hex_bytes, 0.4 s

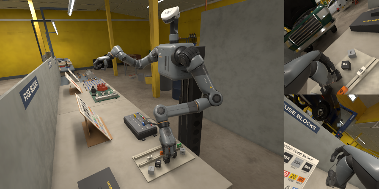R -369 192 1219, -38 92 -12, -88 -40 -25, 13, tips 17 26 108, 26 67 109, 6 44 75, -13 41 67. L 90 559 623, -1 100 0, -31 0 95, 13, tips 17 -32 124, 25 -62 125, 6 -62 124, -13 -40 66. Base. Camera 626, -2 33 94, 100 6 0

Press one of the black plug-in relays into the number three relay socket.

800800800800800800DC88008008008008008008008008008008008007FB80B8037F27F77F2C067FF8678008107A97FE800799800800800800800800800
